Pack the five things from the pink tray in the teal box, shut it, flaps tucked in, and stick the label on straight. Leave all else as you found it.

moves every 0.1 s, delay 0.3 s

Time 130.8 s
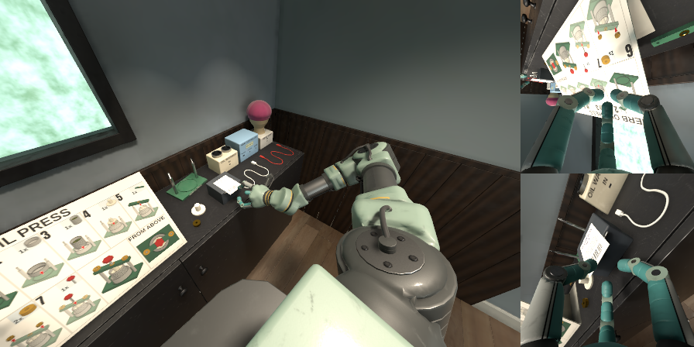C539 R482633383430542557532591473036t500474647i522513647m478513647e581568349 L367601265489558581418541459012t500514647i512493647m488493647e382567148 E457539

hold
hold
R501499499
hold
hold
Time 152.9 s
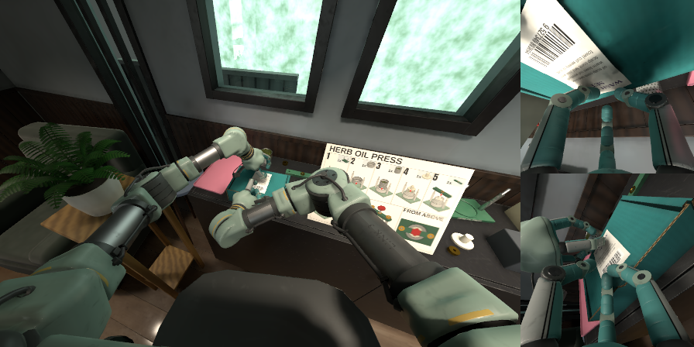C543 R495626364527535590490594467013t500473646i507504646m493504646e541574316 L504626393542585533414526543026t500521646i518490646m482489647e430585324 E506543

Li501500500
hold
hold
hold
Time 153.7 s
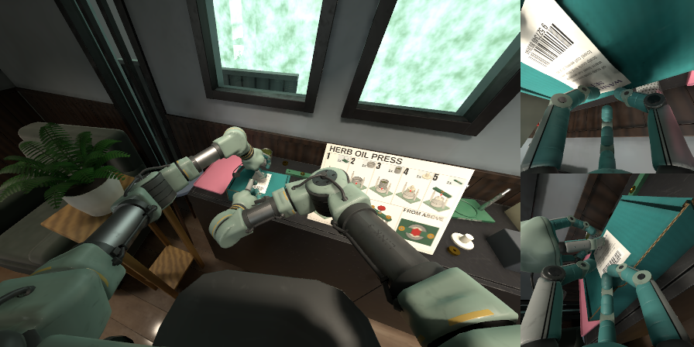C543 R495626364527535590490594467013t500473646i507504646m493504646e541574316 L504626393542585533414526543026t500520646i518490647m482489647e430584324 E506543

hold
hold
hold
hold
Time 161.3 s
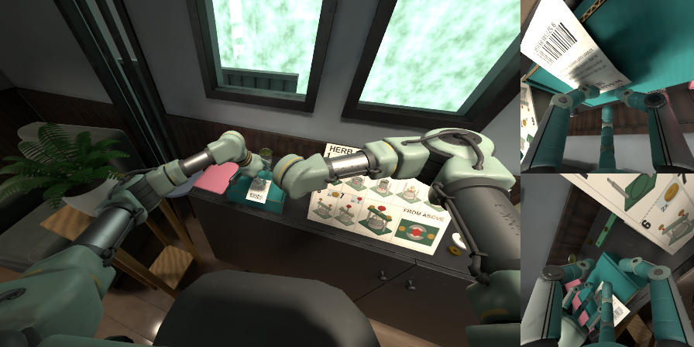C543 R532602358522568570480573435040t500472646i524514646m476514647e587548314 L503624381542585532414526543026t500521647i519490647m482490646e423584321 E506543

L499487497
L498474499500498500500i500500501
L495461503501495499500
L489457506502491498500i500499500
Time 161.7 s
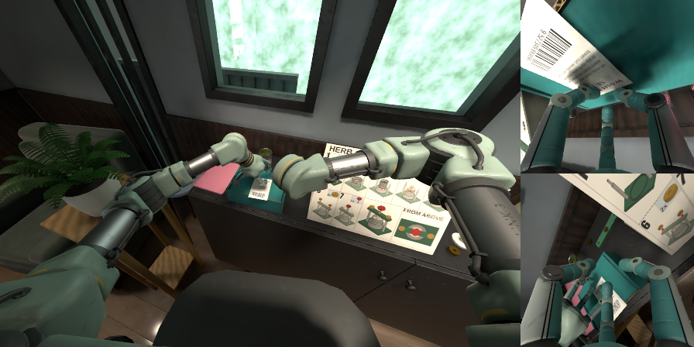C543 R532602358522568570480573435040t500472646i524514646m476514647e587548314 L504627383542585532414526543025t500520646i518490646m482490646e424586321 E506543

L483456511504486497500
L478458516505482496500
L475460519505480496500
L474460521505479495500
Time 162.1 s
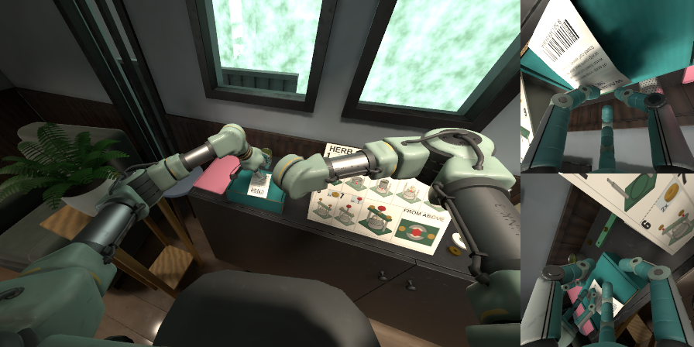C543 R532603358522568570480573435040t500472646i524514646m476514647e587548314 L503617383541584535412526539026t500521647i518490647m482490646e422581322 E506543

L473461521505478495500
L477465518505480496500
L485476511
L493487504502494499500i499500500
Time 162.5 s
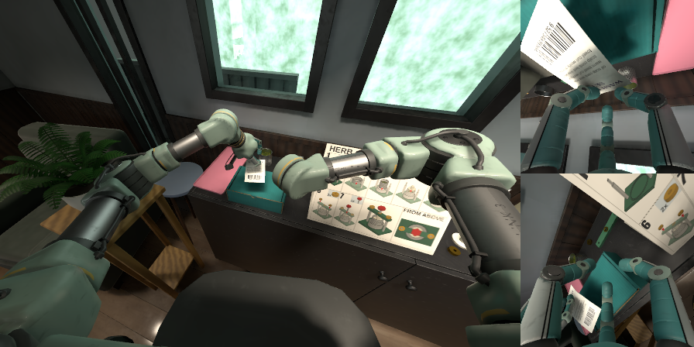C543 R532602358522568570480573435040t500472646i524514646m476514647e587548314 L495604390536580547407529521026t500521647i519490647m482490646e418574323 E506543

hold
L500498499
hold
hold
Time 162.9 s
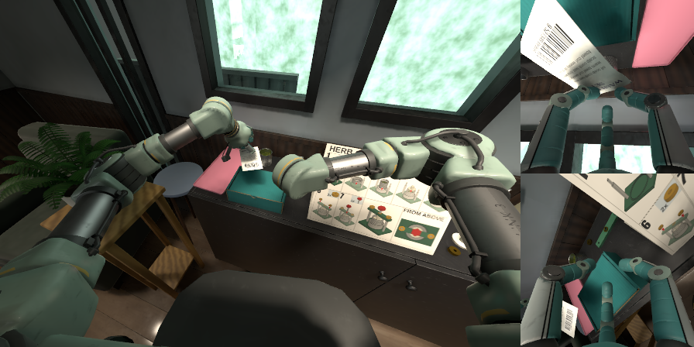C543 R532602358522568570480573435040t500472646i524514646m476514647e587548314 L489595395530577556405532506026t500521647i519490647m482490646e416570323 E506543

hold
hold
R499499498 L500499498
hold
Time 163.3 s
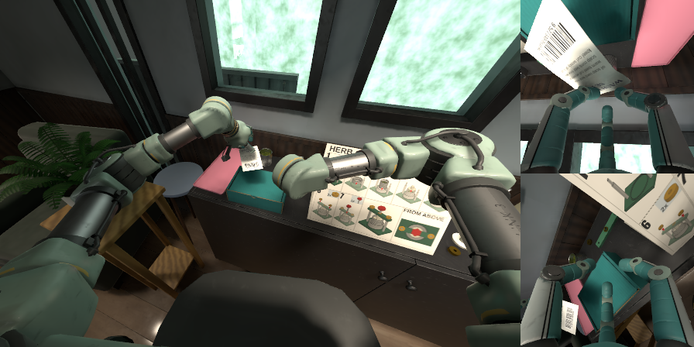C543 R532602358522568570480573435040t500472646i524514646m476514647e587548314 L488595395530577557405532506026t500521647i518490647m482490646e416570323 E506543

hold
Li500499500
hold
hold
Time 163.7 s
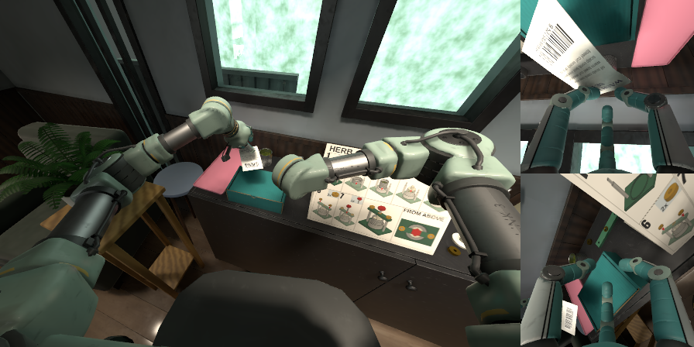C543 R532603358522568570480573435040t500472646i524514646m476514647e587548314 L488595395530577557405532506026t500521647i518490647m482490646e416570323 E506543

Li501500500
hold
hold
hold
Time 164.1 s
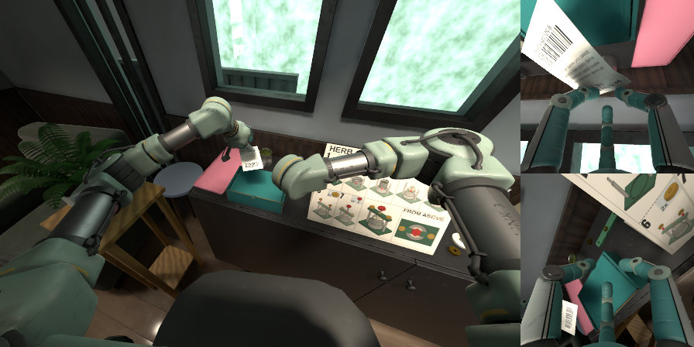C543 R531603358522568570480573435040t500472646i524514646m476514647e587548314 L488595395530577557405532506026t500521647i518489647m482490646e416570323 E506543

Li500501500
hold
hold
hold
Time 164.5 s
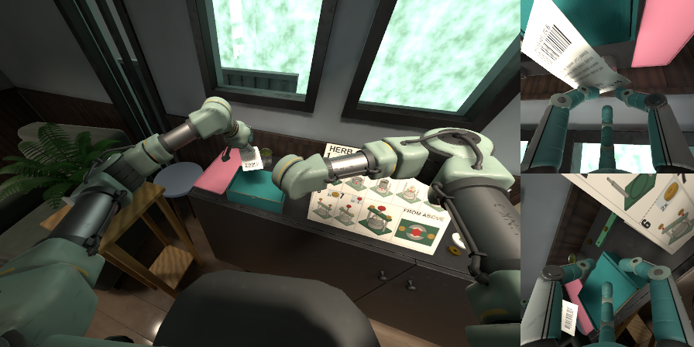C543 R531603358522568570480573435040t500472646i524514646m476514647e587548314 L488595395530577557405532506027t500521647i519489647m482490646e416570323 E506543

hold
hold
Li499500500
hold
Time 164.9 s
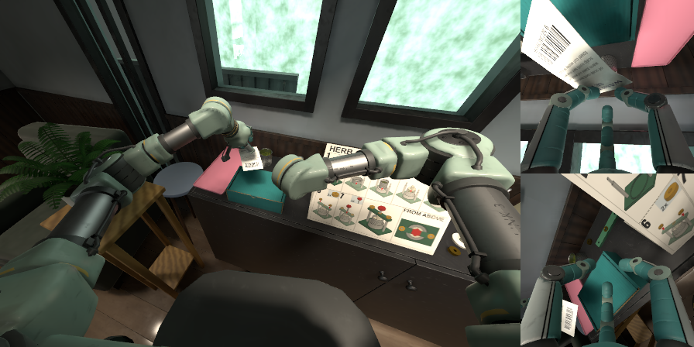C543 R531603358522568570480573435040t500472646i524514646m476514647e587548314 L488595395530577557405532506026t500521647i519490647m482490646e416570323 E506543

hold
hold
hold
hold
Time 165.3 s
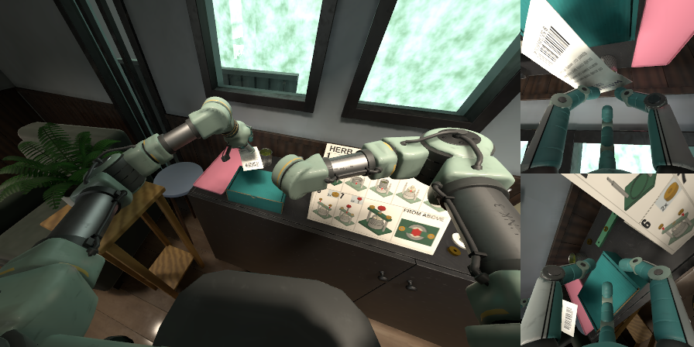C543 R531603358522568570480573435040t500472646i524514646m476514647e587548314 L488595395530577557405532506026t500521647i518490647m482490646e416570323 E506543

hold
hold
hold
hold
